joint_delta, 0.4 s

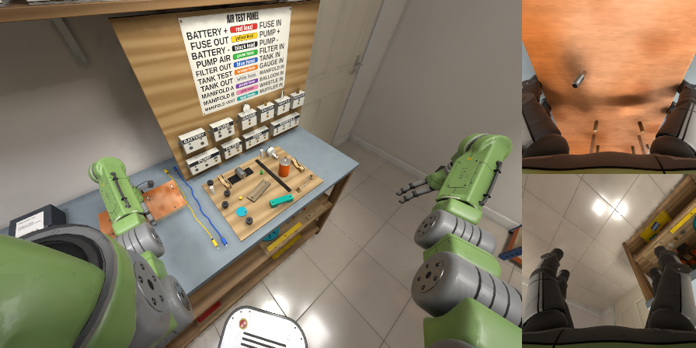R joints 28 68 -11 52 126 140 8, 625 -489 108, 0 0 -100, 0 100 0, 126, tips 18 -74 147, 18 74 147, -18 74 147, -18 -74 147. L joints 52 7 63 31 44 -125 42, 391 594 4, 0 0 -100, -64 -77 0, 126, tips 18 92 134, 18 -92 135, -18 -92 135, -18 93 134. Torso joints 699. Base. Camera 113 20 684, 65 15 -74, 23 -97 0

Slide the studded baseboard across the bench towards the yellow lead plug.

R500500501501497504497500 L502309625596533447531500t500479510i500539514m500539514r500460515 T498 B500500500
